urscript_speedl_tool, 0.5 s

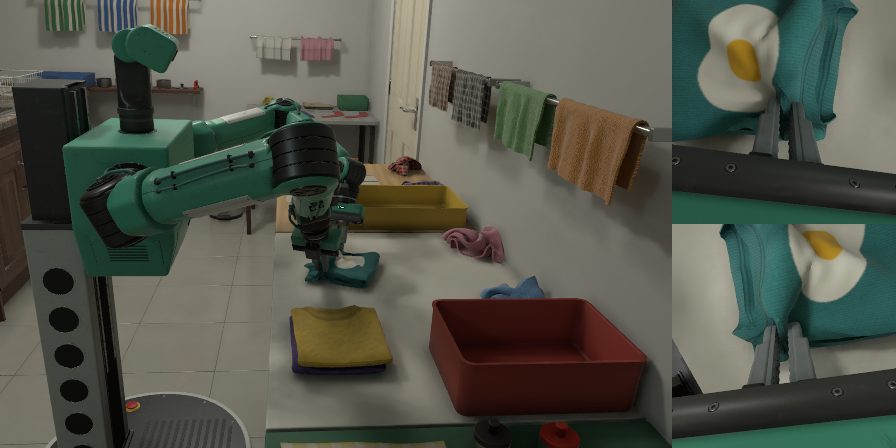R -15 568 1253, 12 88 46, 96 1 -28, 9. L 23 569 1368, -12 88 -45, -96 1 28, 9. Base. Camera 610, 1 34 94, 100 -3 0

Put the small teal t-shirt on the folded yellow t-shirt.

speedl(in_tool([0.058, 0.043, -0.109, 0.00, -0.02, -0.01]), a=5) # right
rq_move(241) # right
speedl(in_tool([0.056, -0.045, -0.109, -0.01, 0.00, 0.01]), a=5) # left
rq_move(242) # left
set_base([0.000, 0.000, 0.000])
